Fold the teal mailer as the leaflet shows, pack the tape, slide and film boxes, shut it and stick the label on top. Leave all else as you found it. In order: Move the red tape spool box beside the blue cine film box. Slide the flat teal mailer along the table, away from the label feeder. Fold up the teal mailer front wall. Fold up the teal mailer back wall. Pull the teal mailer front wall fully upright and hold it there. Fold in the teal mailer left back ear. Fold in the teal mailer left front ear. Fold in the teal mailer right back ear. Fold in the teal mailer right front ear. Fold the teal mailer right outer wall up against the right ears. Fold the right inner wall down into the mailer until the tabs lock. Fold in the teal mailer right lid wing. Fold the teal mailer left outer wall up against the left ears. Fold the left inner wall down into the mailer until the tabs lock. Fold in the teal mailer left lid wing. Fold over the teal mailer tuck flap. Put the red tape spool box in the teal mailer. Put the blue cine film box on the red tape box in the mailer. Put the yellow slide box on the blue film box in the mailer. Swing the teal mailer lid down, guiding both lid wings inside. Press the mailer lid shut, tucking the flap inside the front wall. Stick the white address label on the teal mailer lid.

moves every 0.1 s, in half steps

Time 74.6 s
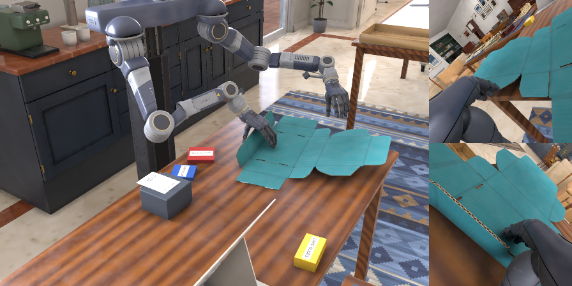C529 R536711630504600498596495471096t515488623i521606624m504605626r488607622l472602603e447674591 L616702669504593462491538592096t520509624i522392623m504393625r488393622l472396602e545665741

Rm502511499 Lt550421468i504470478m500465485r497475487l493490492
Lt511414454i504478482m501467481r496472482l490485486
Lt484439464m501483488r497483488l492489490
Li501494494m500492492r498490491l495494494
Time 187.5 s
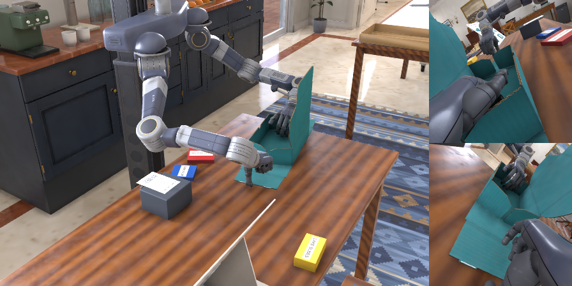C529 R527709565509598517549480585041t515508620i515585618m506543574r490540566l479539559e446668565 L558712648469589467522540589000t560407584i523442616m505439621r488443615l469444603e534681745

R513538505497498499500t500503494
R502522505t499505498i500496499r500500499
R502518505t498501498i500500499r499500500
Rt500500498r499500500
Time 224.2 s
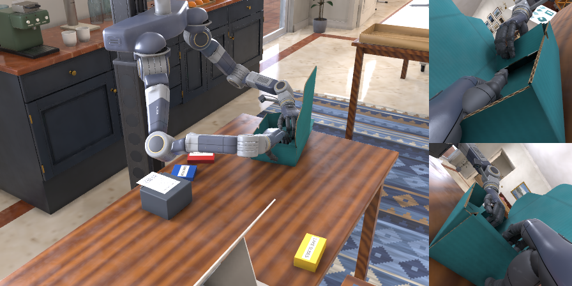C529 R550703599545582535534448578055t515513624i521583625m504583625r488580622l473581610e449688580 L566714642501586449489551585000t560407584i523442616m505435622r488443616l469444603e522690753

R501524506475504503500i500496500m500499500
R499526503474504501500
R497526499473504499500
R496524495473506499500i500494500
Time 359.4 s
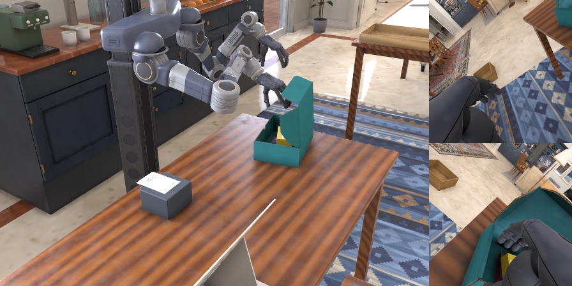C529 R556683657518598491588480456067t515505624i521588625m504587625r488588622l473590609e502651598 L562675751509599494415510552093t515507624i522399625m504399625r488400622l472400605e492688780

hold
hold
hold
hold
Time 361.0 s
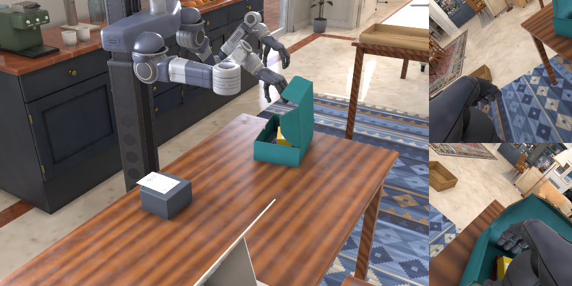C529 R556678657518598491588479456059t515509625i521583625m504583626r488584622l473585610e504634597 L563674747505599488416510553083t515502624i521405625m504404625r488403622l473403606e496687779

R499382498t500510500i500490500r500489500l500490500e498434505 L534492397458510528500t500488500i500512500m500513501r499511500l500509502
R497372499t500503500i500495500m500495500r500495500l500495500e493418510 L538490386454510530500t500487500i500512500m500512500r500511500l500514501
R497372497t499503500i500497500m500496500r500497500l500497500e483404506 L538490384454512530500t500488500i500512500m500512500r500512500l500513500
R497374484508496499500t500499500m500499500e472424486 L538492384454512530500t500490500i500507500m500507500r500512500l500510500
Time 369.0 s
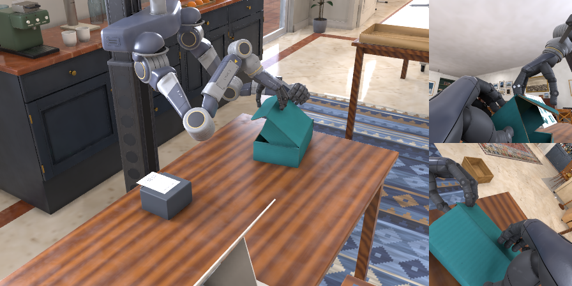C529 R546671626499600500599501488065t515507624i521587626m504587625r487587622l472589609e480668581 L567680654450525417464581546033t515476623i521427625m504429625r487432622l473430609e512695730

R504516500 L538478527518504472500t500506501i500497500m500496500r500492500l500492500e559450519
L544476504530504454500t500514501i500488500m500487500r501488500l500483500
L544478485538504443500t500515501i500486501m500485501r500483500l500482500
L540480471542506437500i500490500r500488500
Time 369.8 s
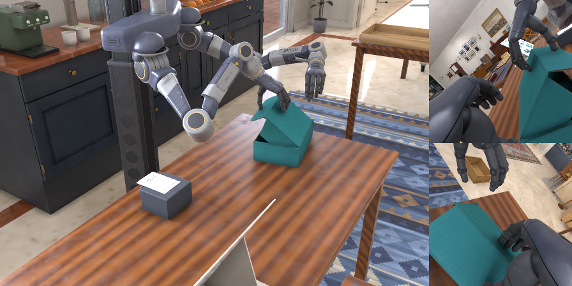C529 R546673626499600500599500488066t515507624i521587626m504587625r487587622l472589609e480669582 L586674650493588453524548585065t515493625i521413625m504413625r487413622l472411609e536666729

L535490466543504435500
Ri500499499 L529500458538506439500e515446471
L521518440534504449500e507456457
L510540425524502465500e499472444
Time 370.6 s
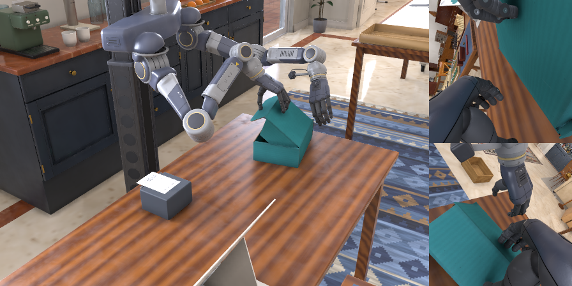C529 R546673626499600500599501488066t515506624i521587625m504587625r487587622l472589609e480669582 L594687625539591485540498591065t515493625i521413625m504413625r487413622l472411609e536654710

R502512499500500489500 L480566470
R505518498497500484500t499501500 L476556487
R509524496496500482500 L470536502
R511526495497500484500t499502500 L473516508
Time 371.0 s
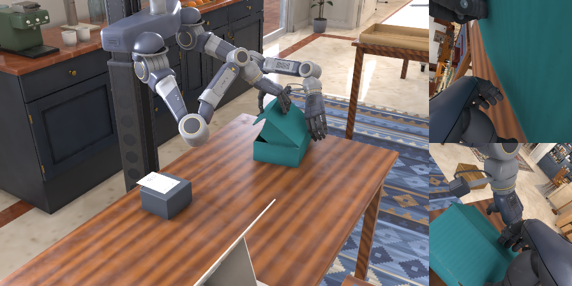C529 R548676626509600499599491488066t515505624i521586625m504587625r487587622l472589609e475674581 L589698621539591485540498591065t515493625i521413625m504413625r487413622l472411609e533661709

R511526495499500487500 L485506507
R513526494500500489500t499503500
R513528494i499500500
R511528495498500496500t499504500e487510499
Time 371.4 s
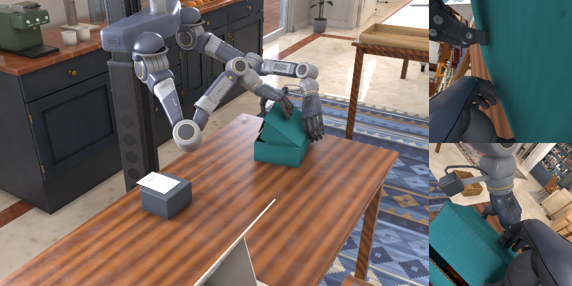C529 R551681624516599498598484488067t515505624i521586625m504587625r487587622l472589609e470679582 L588699622539591485540498592065t515493625i521413625m504413625r487413622l472411609e533663711

R504530498498500496500e483512501
R496530502t499505500e481516502
R489528505t499506500i501500500
R489526505501500502500
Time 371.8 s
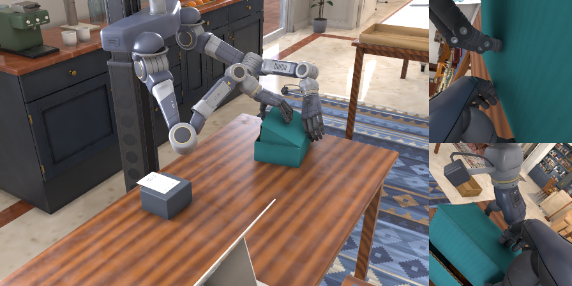C529 R551686625519598498597481488068t515505624i520587625m504588625r487587622l472589609e466682583 L588699622539591484540498592065t515493625i521413625m504413625r487413622l472411609e533663711

R493518503t499507500m500498500
hold
Rt500506500i500497500m500498500r500495500l500496500
Rt500510500i500495500m500497500
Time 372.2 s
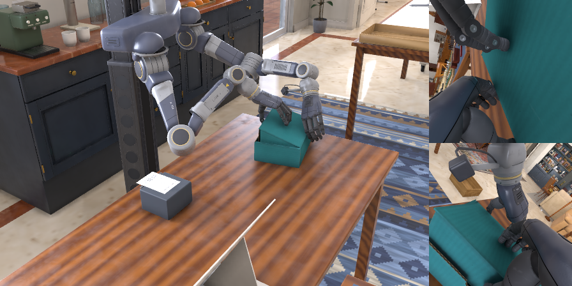C529 R550687625519598498597481488069t515505624i521588625m504590625r487586622l472587610e465684583 L588699622539591484540498592065t515493625i521413625m504413625r487413622l472411609e533663711

R494506501500500504500t500514500i500492500m500496500
R481504502501500506500
R470504502501500508500
R466504502501500513500t500508500m500494500r500499500l500498500
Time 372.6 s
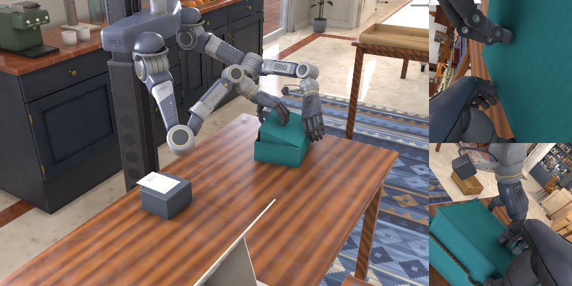C529 R548687625517599498598483488062t516511625i520588625m504590625r487583622l472585609e464684583 L588699622539591484540498592065t515493625i521413625m504413625r487413622l472411609e533663711

R470502502500500515500t499504500m500495500r500497500l500497500
R480502505502498519500t499492500i501500500m500498500r500504500l500504500
R487506506504498523500t499489500i501503500m500501500r500506500l500507500
R492508506503500521500i500504500
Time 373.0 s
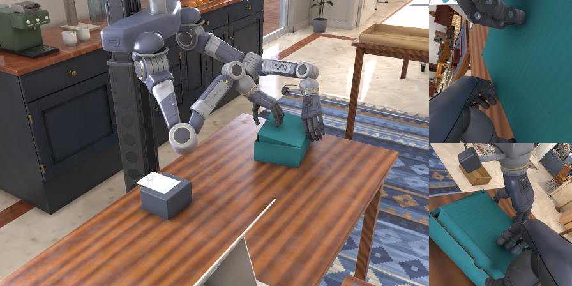C529 R542688625503600500599497488061t515511625i521586625m504587625r487585622l472588609e468681583 L588699622539591484540498592065t515493625i521413625m504413625r487413622l472411609e533663711

hold
Ri500501500
R498500501500500500500i500499500
Rm501498500
Rm501498500
Rm500499500
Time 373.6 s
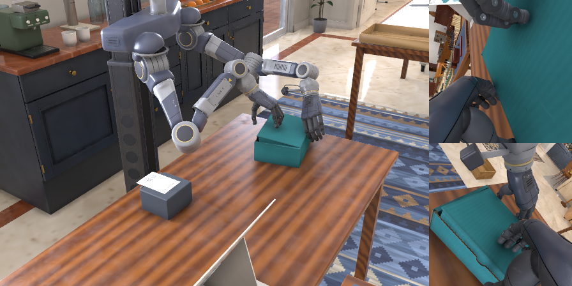C529 R541688626499600501599501488065t514506624i521587625m504587625r487587622l473588609e469680583 L588699622539591484540498592065t515493625i521413625m504413625r487413622l472411609e533663711

hold
R499502503
R499506503499500503500 L499502503
R498510505501500506500 L502502505
R494518507500500511500 L502502505
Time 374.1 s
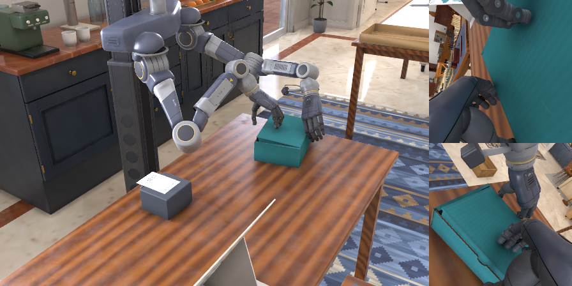C529 R541689626496600501599504487066t514506624i521587625m504587625r487587622l473588609e470680583 L588699622539591484540498591065t515493625i521413625m504413625r487413622l472411609e533663711

R489526509501500513500
R488522508500500511500
R493512503
hold
Rm500499501
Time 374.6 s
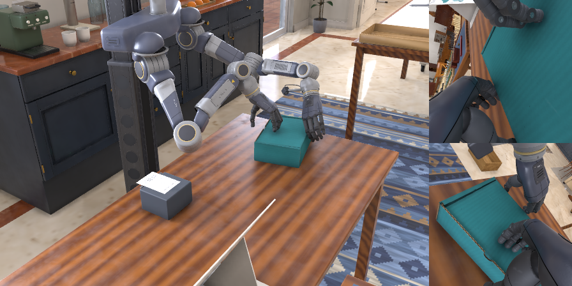C529 R540692627491600501599509487066t514506624i521587625m504587625r487587622l473588609e471681584 L588699622539591484540498592065t515493625i521413625m504413625r487413622l472411609e533663711

hold
hold
R499480498i500499501 L503474503
R500452491 L508448507
R488430479e522454477 L505428526
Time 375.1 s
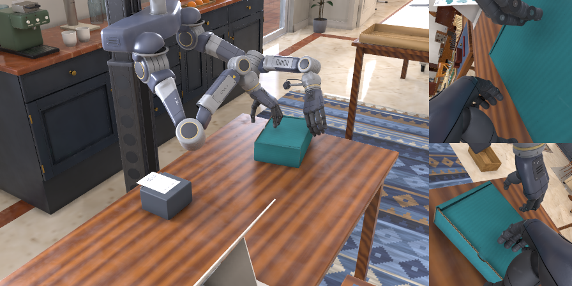C529 R540687626490599501599510487065t514506624i521587626m504587626r487587622l473588609e473678583 L589694622539591484540498592065t515493625i521413625m504413625r487413622l472411609e534660711

R471424469e504434454 L501424546
R465430467e490424443 L498430549
R471446474i500500499e484428450 L498448540
R483472486e489456472 L499472522
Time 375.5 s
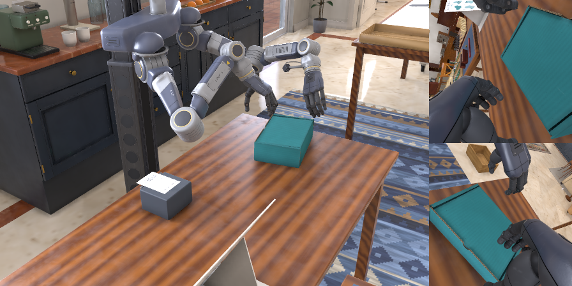C529 R533671619490600501599510487065t514506624i521586625m504587626r487587622l473588609e472664573 L590678632539591484540498592065t515493625i521413625m504413625r487413622l472411609e537657718

Re498482490
hold
hold
hold
hold
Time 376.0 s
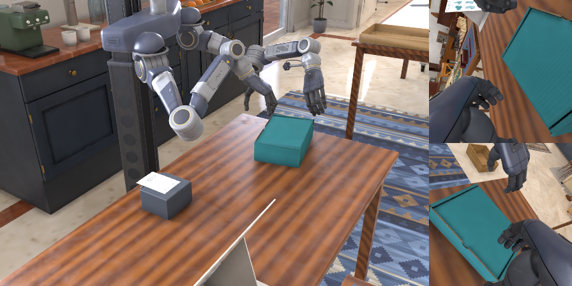C529 R533671619490599501599510488065t514506624i521586625m504587626r487587622l473588609e471662571 L590678632539591484540498592065t515493625i521413625m504413625r487413622l472411609e538657718

B500501497
B498505488
B496510475
B494516461
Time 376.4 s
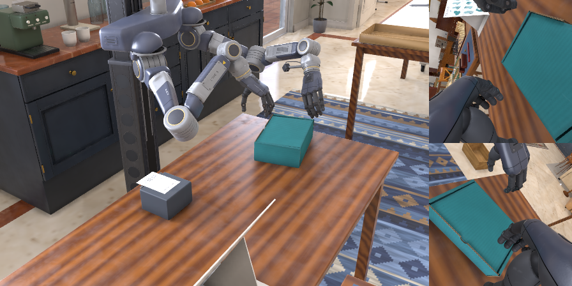C529 R529671616490599502598510482065t514506624i521586625m504587626r487587622l473588609e466662572 L587678627538591483545498589065t515493625i521413625m504413625r487413622l472411609e539657716

B493520450
B492524441
B491527433
B491530428
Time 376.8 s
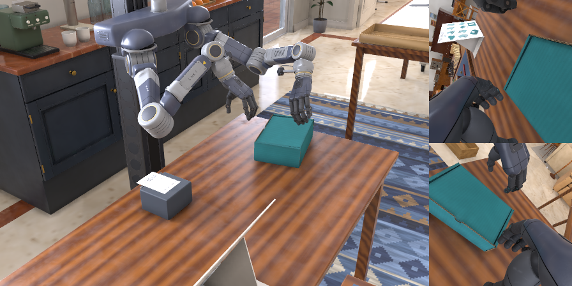C529 R514671612490599503593510464065t514506624i521586625m504587626r487587622l473588609e446662579 L572678611534591476561498579065t515493625i521413625m504413625r487413622l472411609e542657708

B491531425
B491530425
B491529428
B491527433
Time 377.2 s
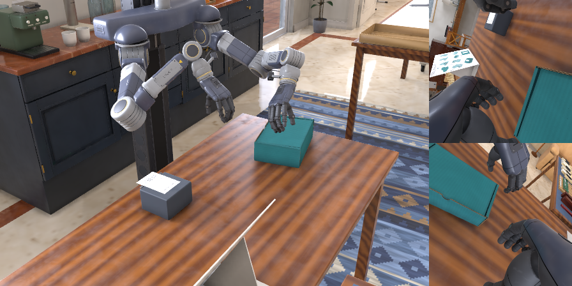C529 R495671609491599505583510445065t514506624i521586625m504587626r487587622l473588609e421662593 L552678596528591469577498564065t515493625i521413625m504413625r487413622l472411609e544657697

B492524440
B493520449
B495516461
B496511473
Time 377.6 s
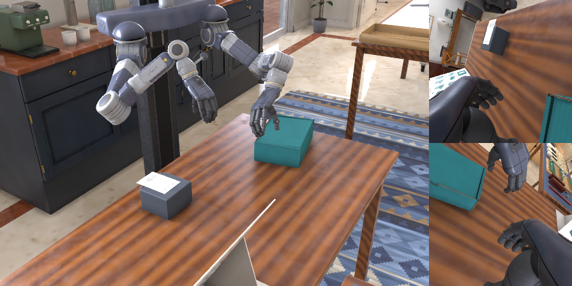C529 R483671610492599507574510434065t514506624i521586625m504587626r487587622l473588609e406662606 L538678589523591465585498552065t515493625i521413625m504413625r487413622l472411609e543657690

B498506486
hold
hold
hold
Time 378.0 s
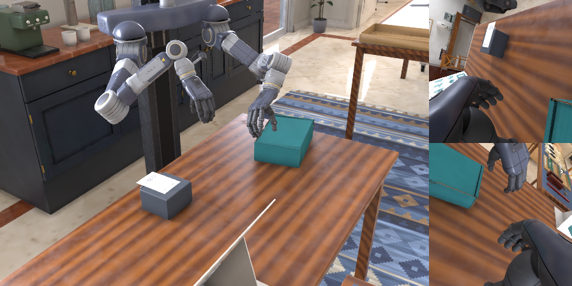C529 R482671610492599507573510432065t514506624i521586625m504587626r487587622l473588609e404662608 L536678588523591465586498551065t515493625i521413625m504413625r487413622l472411609e543657688

hold
L500500504
hold
hold
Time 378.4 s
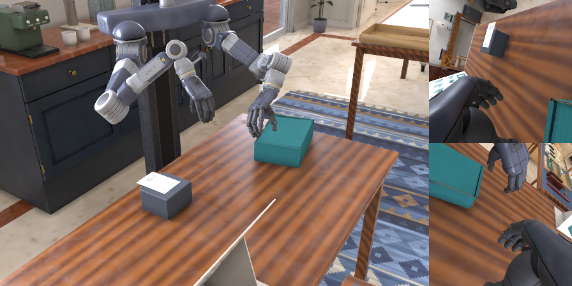C529 R482671610492599507573510432065t514506624i521586625m504587626r487587622l473588609e404662608 L536678588523591465586498551065t515493625i521413625m504413625r487413622l472411609e543657689

R497502499499500498500i500498500m500499499r500499500
R479508483494498492500t501509500i500490500m500490499r500491500l500493500e457506511
R457516463486496484500t501512500i500487500m500488500r500488500l500490500e419528530
R434524442480496476500t500511500i500490500m500489500r500489500l500491499e393562564
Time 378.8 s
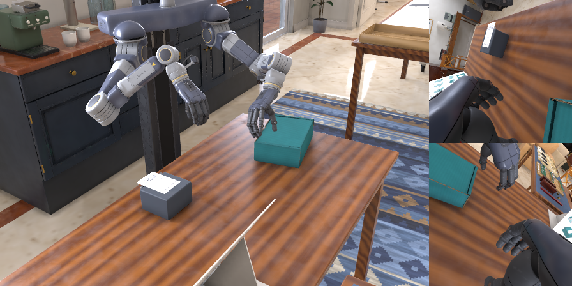C529 R476673604500600500575500434045t515516625i521575625m504576625r487577622l473579610e395665611 L536678588523591465586498551065t515493625i521413625m504413625r487413622l472411609e543657689

R422530430478494471500t500503500m500495500r500495500l499498499e389588599
R417532423474494468500t500503500i500498500m500498500r500497500l499496500e405598629
R416534422474494466500t500503500m500499500e435594642
R414534421472494467500t500507499i500496500m500497500
